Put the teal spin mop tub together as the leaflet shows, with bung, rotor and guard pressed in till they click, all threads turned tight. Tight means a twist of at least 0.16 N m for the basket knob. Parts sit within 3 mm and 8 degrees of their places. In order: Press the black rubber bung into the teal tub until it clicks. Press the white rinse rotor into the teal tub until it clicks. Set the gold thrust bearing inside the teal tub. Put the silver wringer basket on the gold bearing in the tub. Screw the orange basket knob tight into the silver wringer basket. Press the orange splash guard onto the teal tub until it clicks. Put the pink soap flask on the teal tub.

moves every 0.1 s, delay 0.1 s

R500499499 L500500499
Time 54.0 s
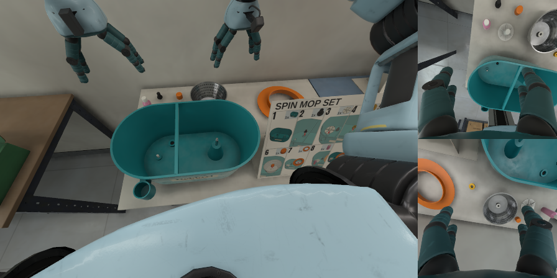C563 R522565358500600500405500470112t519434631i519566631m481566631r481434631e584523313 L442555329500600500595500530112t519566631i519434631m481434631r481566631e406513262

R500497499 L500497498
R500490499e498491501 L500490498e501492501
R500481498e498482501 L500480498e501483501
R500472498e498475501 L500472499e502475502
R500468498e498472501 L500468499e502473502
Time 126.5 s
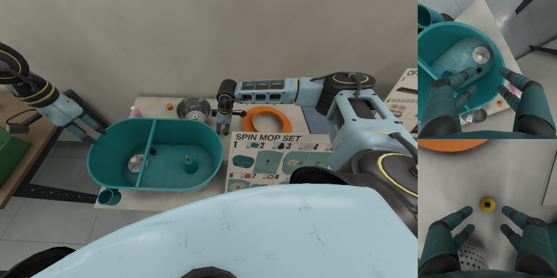C562 R518644342500600500494500400048t519468631i519532631m481532631r481468631e586565316 L415590304504600497418505558038t519527631i519473631m481473631r481527631e380534235

R501513499
hold
R500502499
hold
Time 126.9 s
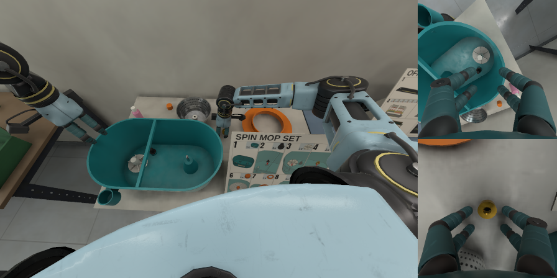C562 R518649342500600500494500400048t519468631i519532631m481532631r481468631e585567316 L415590304504600497418505558038t519527631i519473631m481473631r481527631e380534235

R500500499
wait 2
Rt500512500i500488500m500488500r500512500
hold
Rt500512500i500488500m500488500r500512500
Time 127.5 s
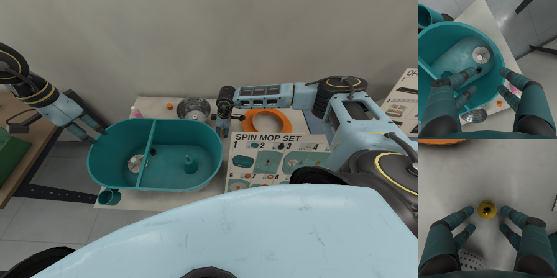C562 R518649342500600500494500400038t519473631i519528631m481528631r481472632e585567316 L415590304504600497418505558038t519527631i519473631m481473631r481527631e380534235

Rt500509498i500485496m500486496r500515496
Rt500521491i500467484m500469485r500532484
Rt500531482i500454468m500458470r500543469
Rt500527485i500459474m500470480r500530479
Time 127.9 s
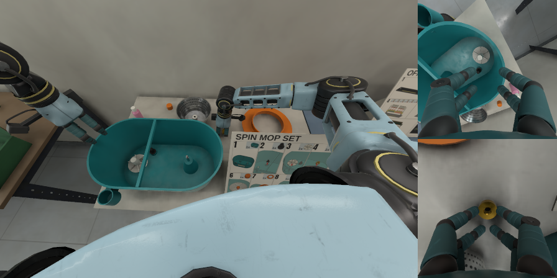C562 R518649342500600500494500400025t519480631i519521631m481506626r481495626e585567316 L415590304504600497418505558038t519527631i519473631m481473631r481527631e380534235

Rt500522489i500463479m500482489r500517489
Rt500519491i500465481m500485491r500515491
Rt500519492
Rt500521491i500464480m500483490r500516490
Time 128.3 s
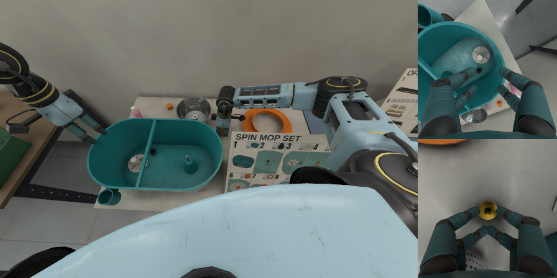C562 R518649342500600500494500400024t519481629i519521631m481506625r481495625e585567316 L415590304504600497418505558038t519527631i519473631m481473631r481527631e380534235

Rt500522491i500463479m500482489r500518489
R501498499 Lt500496500i500505500m500505500r500495500
R501492500
R501482500 Lt500499500i500502500m500501500r500498500
R500466500 Lt500491498i500514496m500514496r500486496
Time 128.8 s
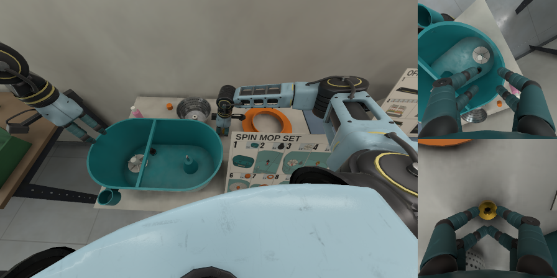C562 R518648342500600500494500400024t519481629i519521631m481506625r481495625e585567316 L415590304504600497418505558031t519524631i519477631m481477631r481523631e380534235

R500451499 Lt500499500i500502500m500501500r500499500
R499440497e507474502 Lt500492498i500514496m500513496r500487496
R498435496 Lt500503501i500495501m500495501r500505501
R495434492 Li500495501m500496501r500505501
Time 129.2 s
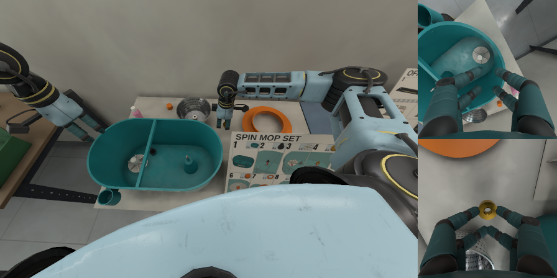C562 R518631342500600501493501400024t519481629i519521631m481506625r481495625e588561316 L415590304504600497418505558018t519519630i519485629m481484629r481515629e380534235

R491435488 Lm500493502
R484440481
R477445473
R470455465
